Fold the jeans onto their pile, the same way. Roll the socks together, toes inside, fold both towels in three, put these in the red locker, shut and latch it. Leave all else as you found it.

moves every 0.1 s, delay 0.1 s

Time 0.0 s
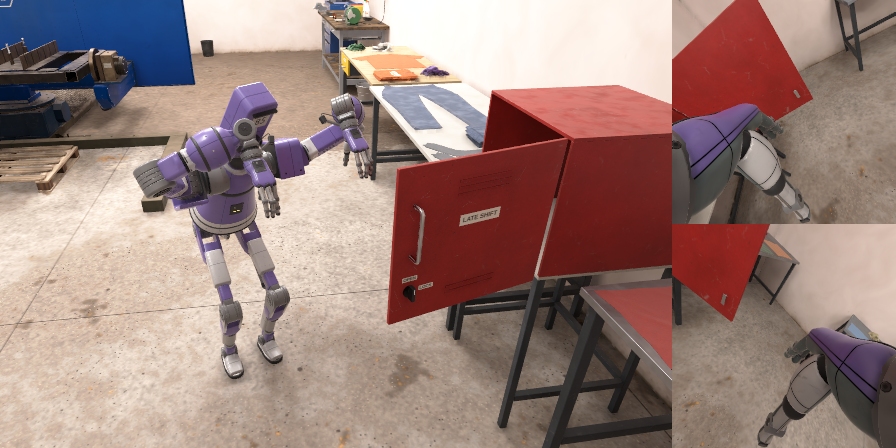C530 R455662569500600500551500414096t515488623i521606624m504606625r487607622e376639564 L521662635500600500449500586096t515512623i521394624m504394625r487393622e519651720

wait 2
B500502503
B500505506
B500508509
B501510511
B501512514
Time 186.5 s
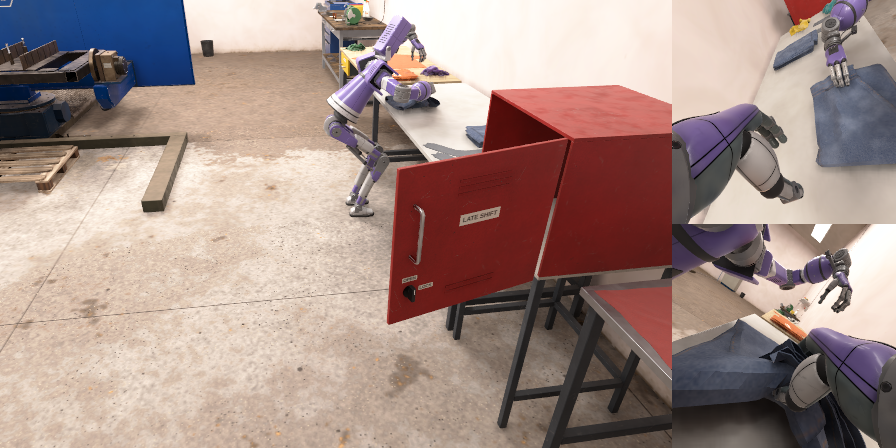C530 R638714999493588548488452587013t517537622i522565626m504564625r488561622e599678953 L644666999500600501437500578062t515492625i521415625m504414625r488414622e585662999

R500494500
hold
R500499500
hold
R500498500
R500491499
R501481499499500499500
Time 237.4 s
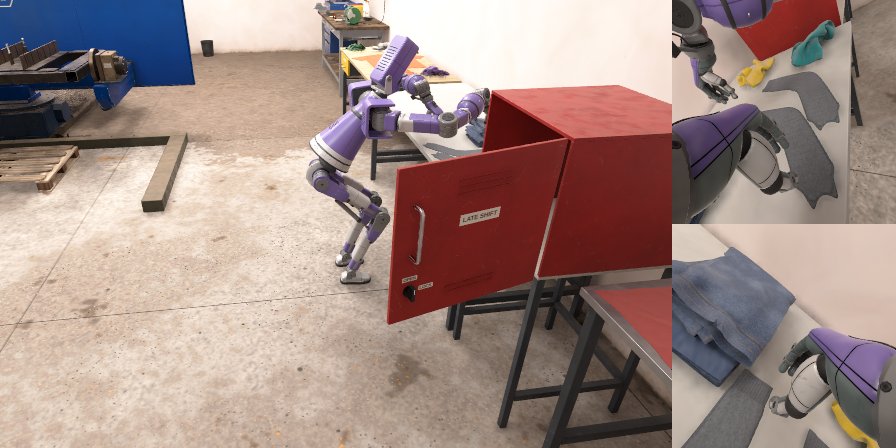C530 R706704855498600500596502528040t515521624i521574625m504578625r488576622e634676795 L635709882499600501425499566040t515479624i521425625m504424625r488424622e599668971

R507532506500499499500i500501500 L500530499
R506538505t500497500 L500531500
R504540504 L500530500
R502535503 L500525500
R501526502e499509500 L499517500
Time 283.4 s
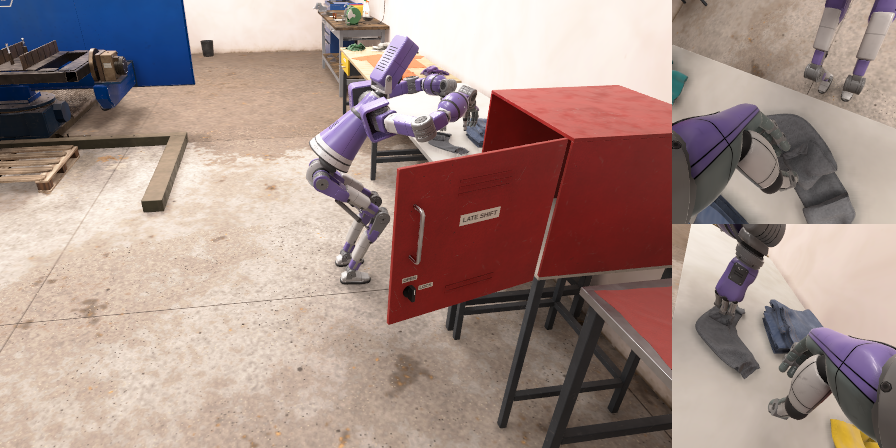C530 R665684823505600508551491585042t515518625i521575625m504575626r488576622e599664753 L649708898518587547531450581031t515476624i521430625m504430625r487429622e612666954

hold
L496505500499500501500t500502500i500498500m500499500r500499500
L493511500496500502500t500503500i500497500m500497500r500497500
L492516500494500502500t500504500i500496500m500496500r500496500
L492520501493500503500e493513513
L495524501494500503500t500503500i500498500m500498500r500498500
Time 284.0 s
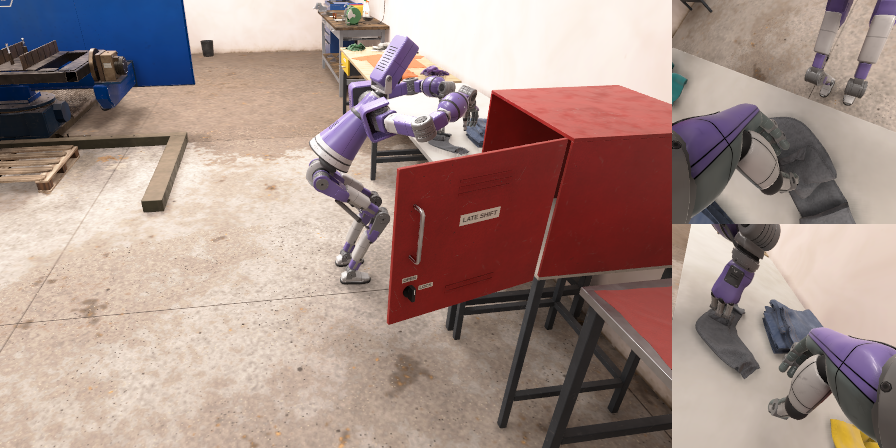C530 R665684823505600508551491585042t515518625i521575625m504575626r488576622e599665753 L646713897516590541533456584038t515479624i521427625m504427625r487426622e610671957

L499525502496500502500
L502520504497500501500i500499500r500499500
L503513508
L505507515499500500500
L508503522
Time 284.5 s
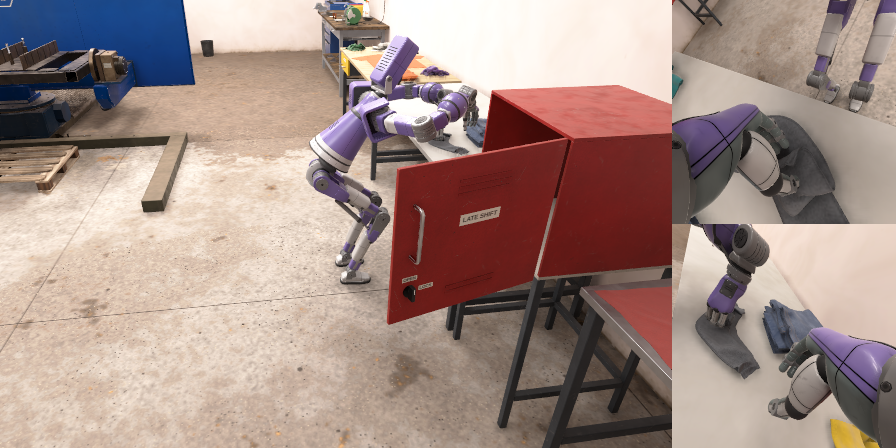C530 R665684823505600508551491585042t515518625i521575625m504575626r488576622e600665753 L646723900513592536534462586042t515481624i521425625m504425625r487424622e608677961

L510500526
L510498525
L507495517498500501500
L504491508495500502500r500501500
L503483502493500503500t500499500i500501500e497494503
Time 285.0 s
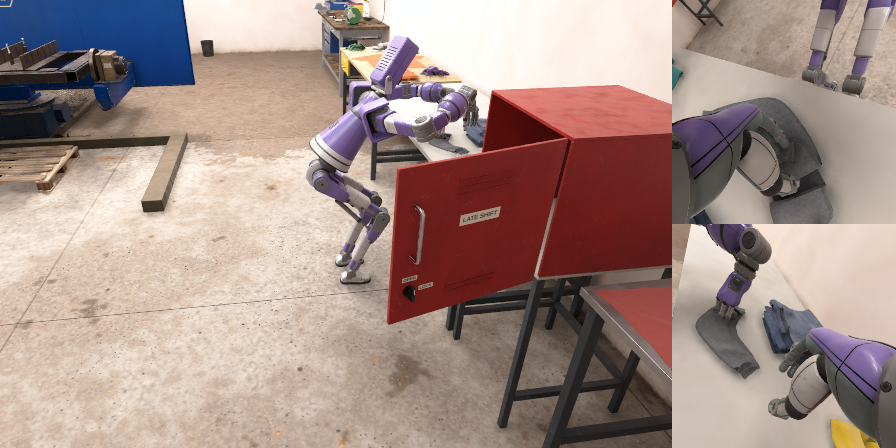C530 R665684823505600508551491585042t515518625i521575625m504575626r488576622e600665753 L650722911512594533534465587042t515482624i521425625m504425625r487424622e604677965

L502477500491499503500i500502500m500501500e498491502
L503477502490500503500t501496500r500505500
L505483506491500504500t500499500m500502500r500502500
L510488513491500504500t500497500i500502500
L513491519491500504500t500492499i500505499m500503499
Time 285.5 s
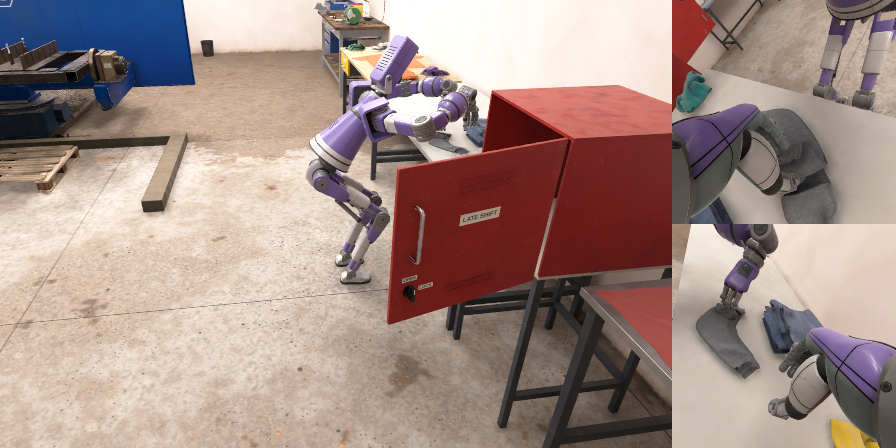C530 R665684823505600508551491585042t515518625i521575625m504575626r488576622e599664753 L652712912506598517536482592038t515479624i521427625m504427625r487428622e603675966

L513495520492500503500t500499500i500501500m500501500
L510498516495500502500t500502500
L506499509498500501500t500504501
hold
hold
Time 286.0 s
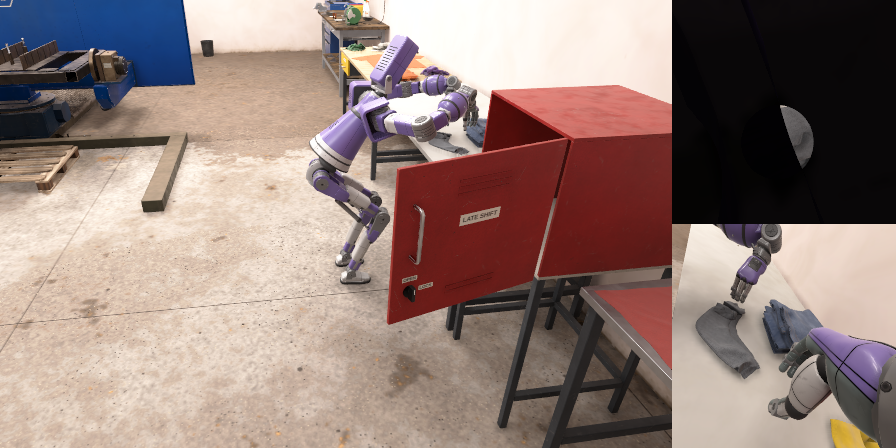C530 R665684823505600508551491585042t515518625i521575625m504575626r488576622e599664753 L657710920502600507536493593035t515478624i521428625m504428625r487427622e604676966

hold
hold
L503504504497500501500t500499500m500501500r500501500
L506508509494500502500t500498500i500502500m500502500r500502500
L507513513492499503500t500495499m500501500
L507516513491499503500t500497500i500501500m500502500r500502500
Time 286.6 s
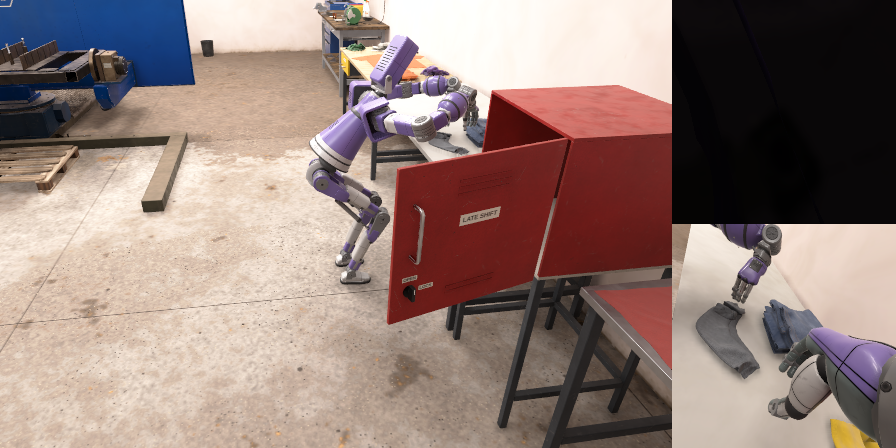C530 R665684823505600508551491585042t515518625i521575625m504575626r488576622e599664753 L659713922500600502536498593033t515477625i521429625m504429625r487429622e604678966

L506519509491500503500t500497500m500501500
L503520505492500503500t501492498i500504499m500503499
L501520502495500502500t500498500i500501500m500501500
L500521501497500501500t500503500
L500517500
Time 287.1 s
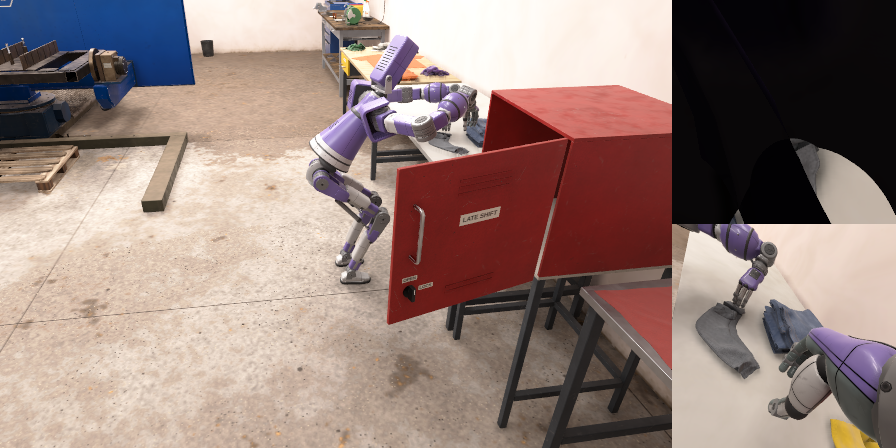C530 R665684823505600508551491585042t515518625i521575625m504575626r488576622e599664753 L660723925495599488535513593025t516471624i521432625m504432625r487430622e604685964

L500512500e500502501
L501506500
hold
L500500500
Lr500502500
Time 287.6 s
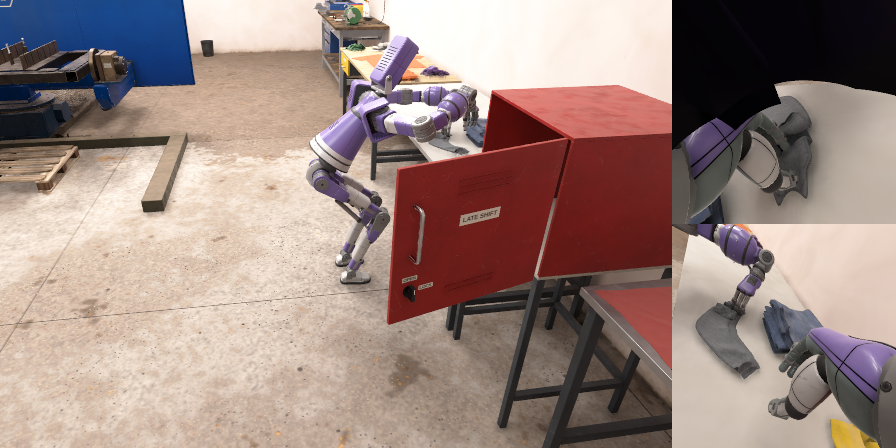C530 R665684823505600508551491585042t515518625i521575625m504575626r488576622e599665753 L660727925495599487535513593029t515475624i521431625m504431625r487430622e604686964

L500501500t500494499i500503499m500502499r500506500
L500503499503500499500t501489498i500506499m500503499
L499504499506500498500t501487497i500506499m500504499
L499502500505500498500t500493499r500502500
Lt500499500i500501500r500502500
Lt499504502m500501501r500503500
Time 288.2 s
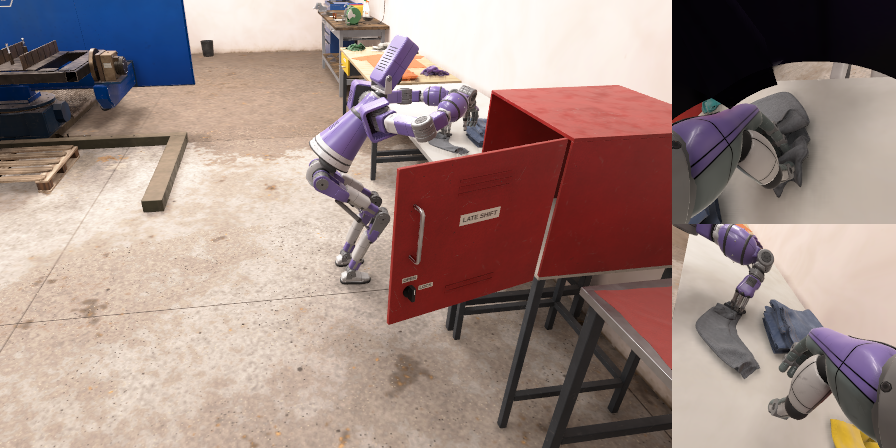C530 R665684823505600508551491585042t515518625i521575625m504575626r488576622e599665753 L660728925497600493536507593012t516463622i521437624m504435624r487437622e604686965

Li500499501
Lt500504501r500502500
Lm500501500r500502500
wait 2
L500502499t500501500
L500503499
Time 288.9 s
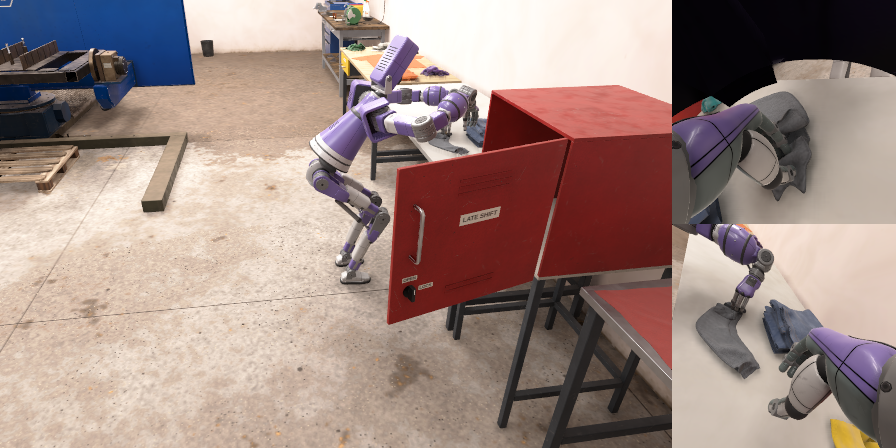C530 R665684823505600508551491585042t515518625i521575625m504575626r488576622e599665753 L660728925497600493535507593017t515468623i521436625m504437625r487441622e604686965

L500503499t500502500i500499500m500499500r500498500
L500503499t500502501r500496500
L500503499r500495500
L499503498t499500501i500501501m500501501r500498500
Lt500497500i500502500m500501500r500503500
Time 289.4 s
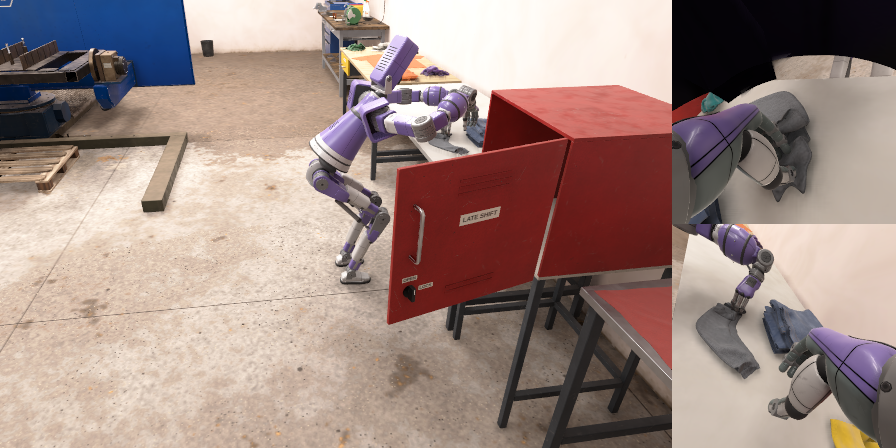C530 R664684823505600508551491585042t515518625i521575625m504575626r488576622e599665753 L660728924498600494535507593019t516470624i521436625m504436625r487436622e604686965

Lt500489497i500506498m500503499r500505500
L500503499t501484495i500509497m501505498
L499502498
L499502498r500501500
L499502499m500502500r500501500
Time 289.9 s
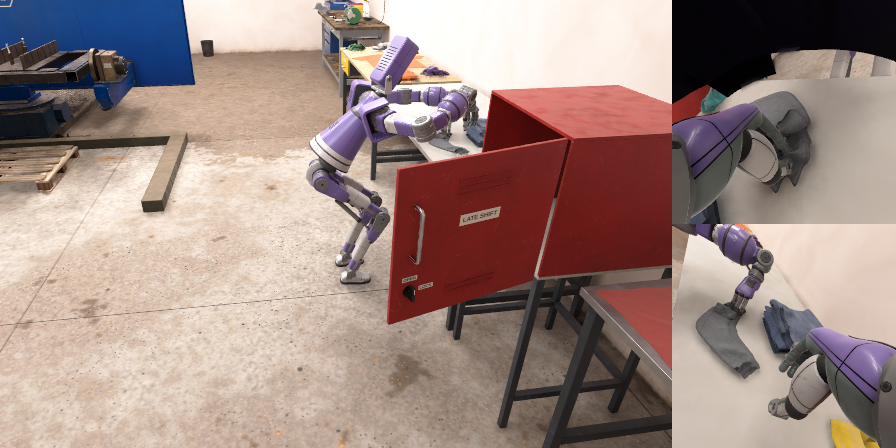C530 R665684823505600508551491585042t515518625i521575625m504575626r488576622e599665753 L660729924498600493535507593001t516458621i521443623m505441623r488442622e603686965

L499502499t501494498r500501500
L499502499i499505499m500502500r500501500
L499503499t501493498m500502500r500501500
L500503499r500501500
L500503499i500505498m500502500r500501500
Lt501492497i500506498r500501500
L500502500m500502500
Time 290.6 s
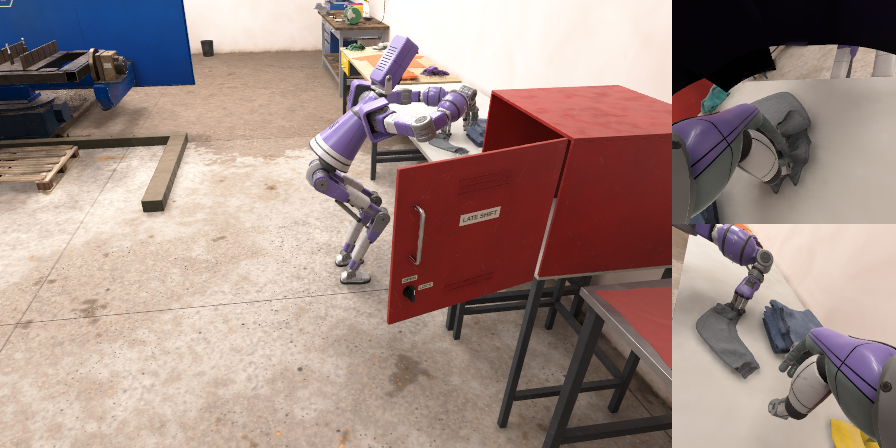C530 R664684823505600508551491585042t515518625i521575625m504575626r488576622e599665753 L660729923498600493535507593000t516458622i521443624m504443623r488445621e603686965

hold
hold
L499497499503501499500t501491497r500501500
L498491499506501498500
L498485498509500497500i500507498m500503499
L498483497511500496500
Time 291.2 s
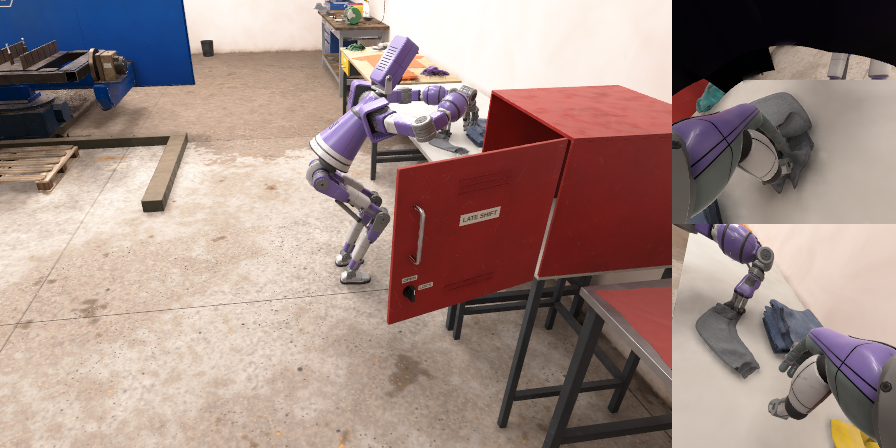C530 R665684823505600508551491585042t515518625i521575625m504575626r488576622e599665753 L659726923500600501536499593000t516458622i521443624m504443624r488446621e603684966

L497485496512500495500t501491497r500501500
L497488495513500495500
L497490494513500495500t501490496m500503499
L497491492513500495500i499507498
L496493492512500496500
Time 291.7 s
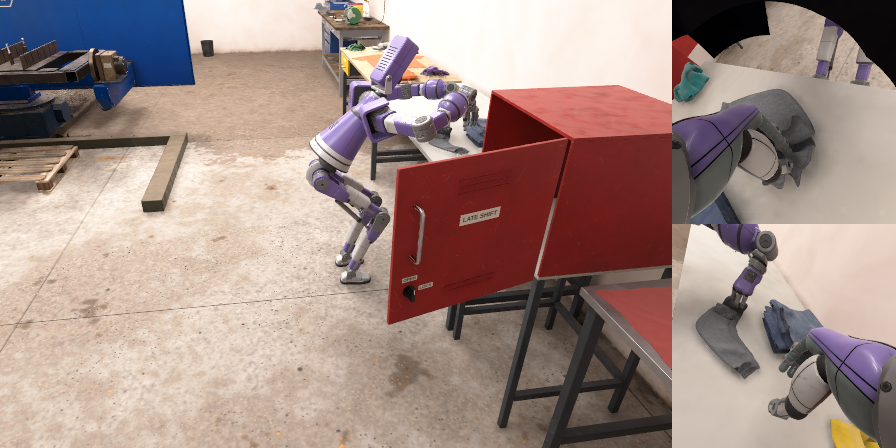C530 R665684823505600508551491585042t515518625i521575625m504575626r488576622e600665753 L658719921510596524535474590000t516458622i521443624m504444624r488447621e604677966

L496495491512500496500e503487496
L497498492510500496500i500508497m500503499r500501500
L497499493507500497500t501489496
L498500497504500498500
hold
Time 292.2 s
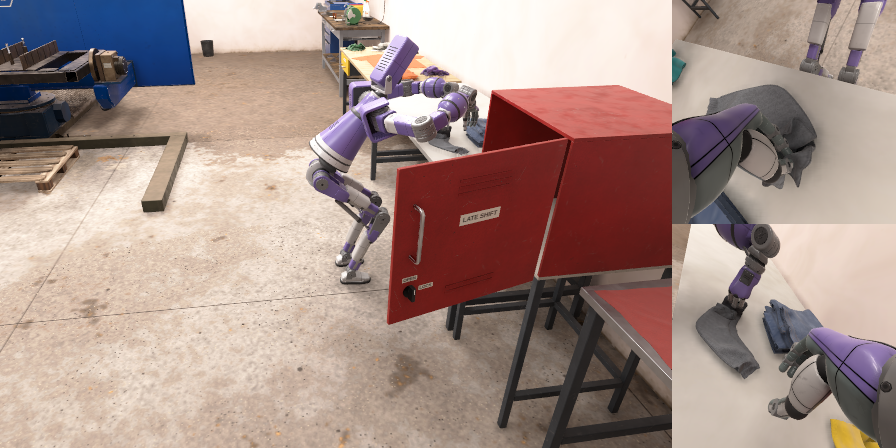C530 R665684823505600508551491585042t515518625i521575625m504575626r488576622e599665753 L657718918515591540533458584000t516458622i521444625m504445624r488448621e605673964

hold
hold
L499499497503500499500
L498497495506500498500
L497497491509500497500
